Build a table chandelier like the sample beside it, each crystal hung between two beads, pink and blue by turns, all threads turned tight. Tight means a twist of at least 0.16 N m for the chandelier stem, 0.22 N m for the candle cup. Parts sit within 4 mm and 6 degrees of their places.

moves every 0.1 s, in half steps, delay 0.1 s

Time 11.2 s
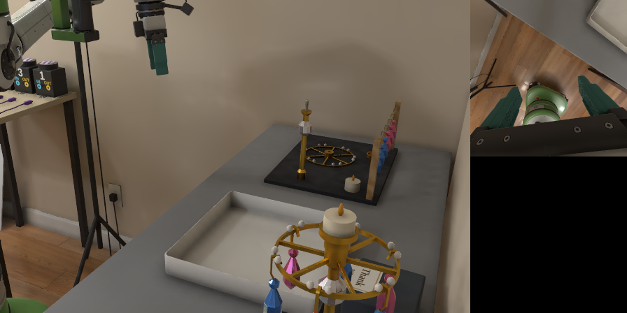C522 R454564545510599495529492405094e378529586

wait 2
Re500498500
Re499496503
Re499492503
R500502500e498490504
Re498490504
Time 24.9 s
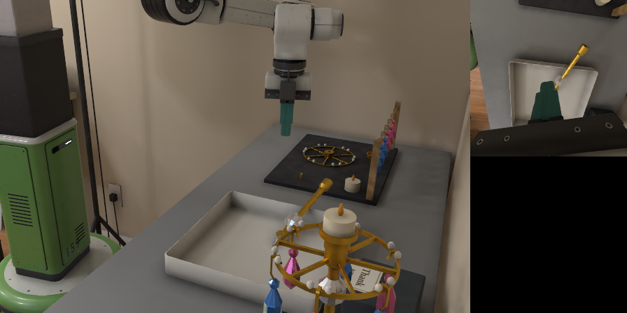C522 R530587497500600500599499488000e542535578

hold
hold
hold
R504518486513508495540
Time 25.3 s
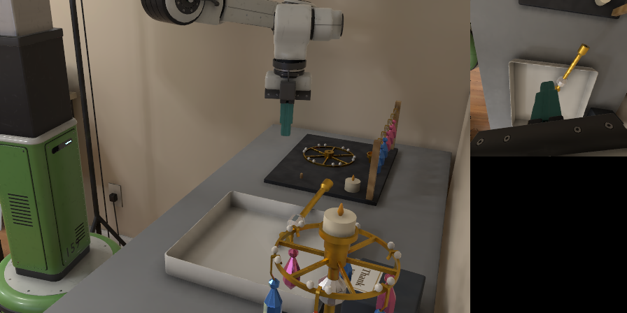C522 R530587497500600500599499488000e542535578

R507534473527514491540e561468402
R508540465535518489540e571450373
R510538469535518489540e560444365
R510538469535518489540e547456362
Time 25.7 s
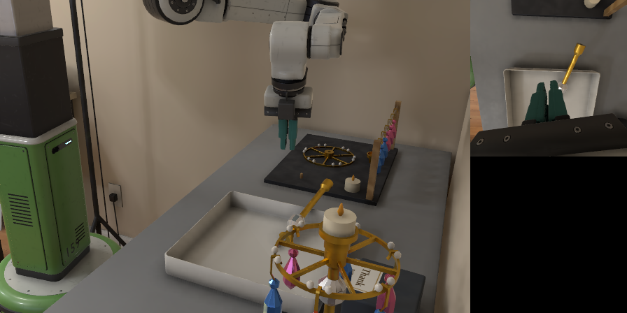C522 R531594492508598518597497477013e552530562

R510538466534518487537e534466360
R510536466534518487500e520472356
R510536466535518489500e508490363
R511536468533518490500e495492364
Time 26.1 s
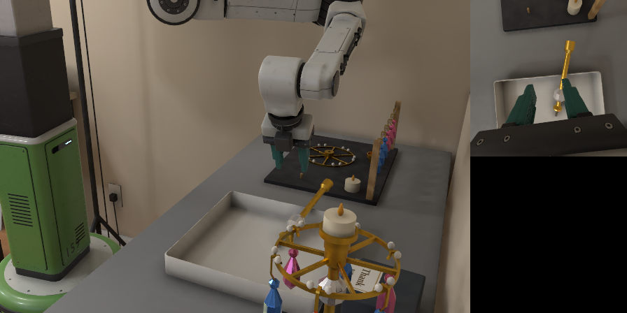C522 R533602485520589541593496464049e559522532

R510538469532518488500e486498369
R510538473531518486500
R508542479533518485500
R509544488532518484500
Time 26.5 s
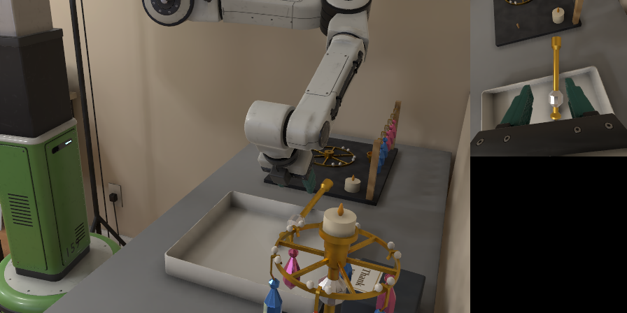C522 R536610479533575558587499451054e557523506

R506548494528518481500
R504558500527518482500
R504562500523516484500
R503542501515510489500
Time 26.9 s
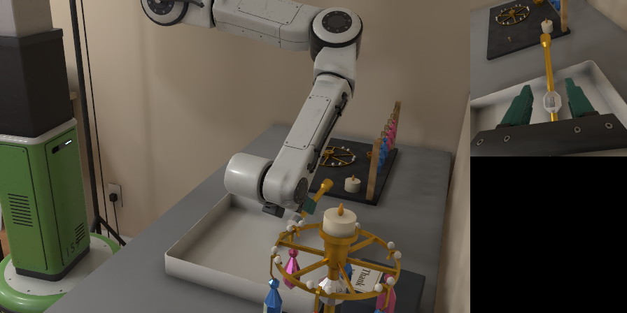C522 R537622478550556567580500440054e550534488

hold
hold
hold
hold
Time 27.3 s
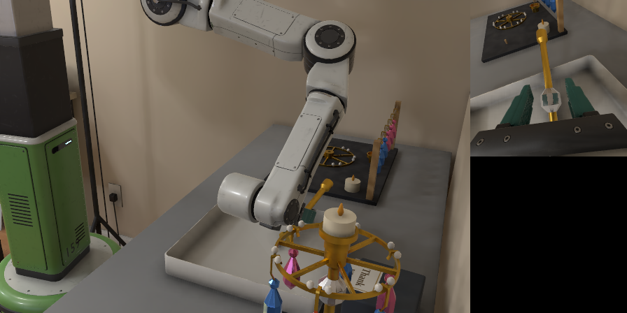C522 R537625478554551567578500438054e547539484

R498514501e495506496
R499530503e492514493
R498530501499502503500
R500520500
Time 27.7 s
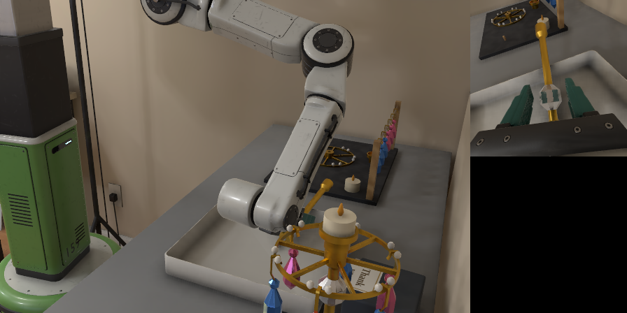C522 R537629478553551567578500438054e546541483

R500516500500500500500
R500516500
hold
hold
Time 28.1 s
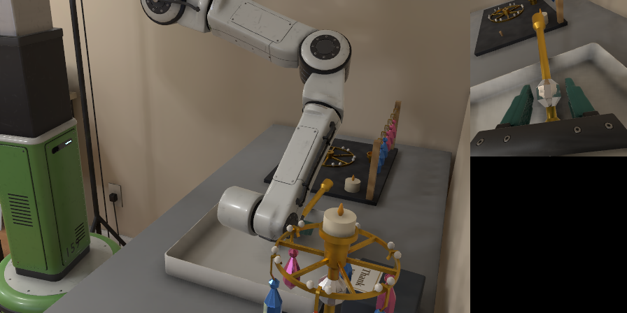C522 R537633478553552567578500438054e545544483

hold
R500500500500500500494
hold
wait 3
R498500501500500500494
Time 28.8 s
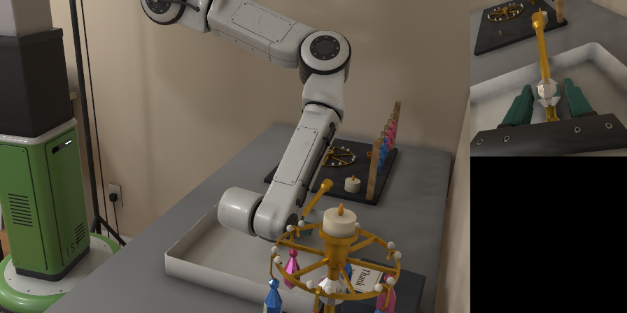C522 R537633478553552567578500438048e545544483

hold
R500498500500500500494
R500498500
R500498500500500500494
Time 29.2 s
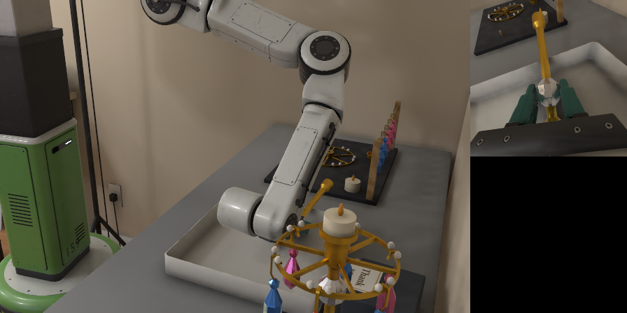C522 R537633478553552567578500438036e544544483

hold
R500500500
R499476498498500501500
R496432498498500501494
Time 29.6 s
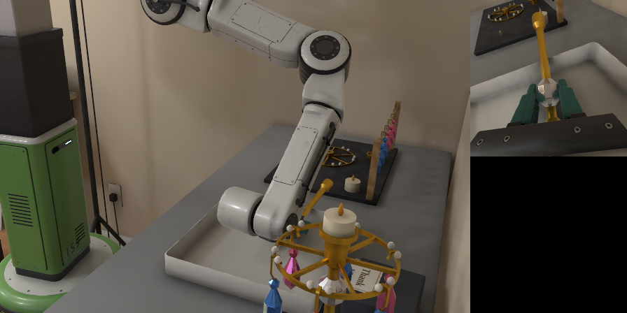C522 R537633478553552567578500438034e545544483

R486406487490498503500e525426511
R468412473482494508500e517410497
R452436458472490512500e510428497
R444460452469488514500e507460505
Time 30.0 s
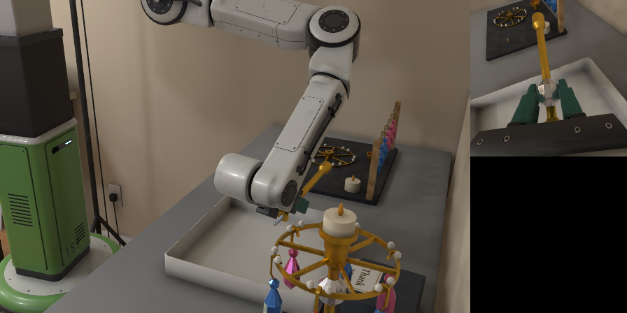C522 R534617475551559563579498439034e549530484

R443476450467488515500e506484510
R443480450467488515500e507490512
R444480447465488516500e507488512
R444480447465488516500
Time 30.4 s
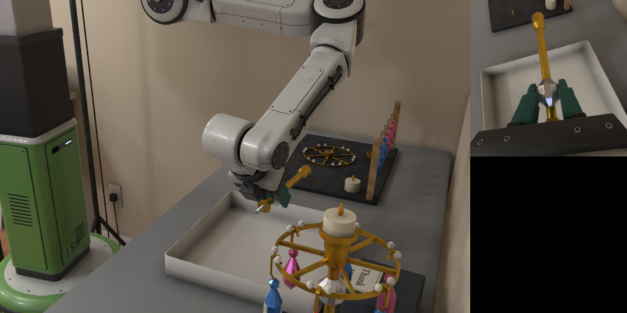C522 R522610464539577551585492447034e550524486

R444478447465488516500
R442480448465488516500
R444480447467488515500
R443478445467490515500e502502503
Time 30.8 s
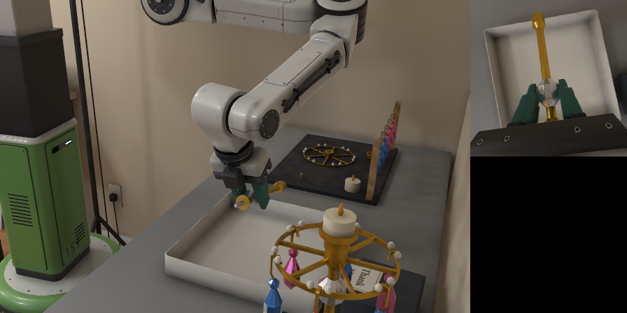C522 R510606453525591532590490457034e551524488

R443476445465490516500e502514508
R443476445465488516500e503524510
R443476445465488516500
R443476445465488516500
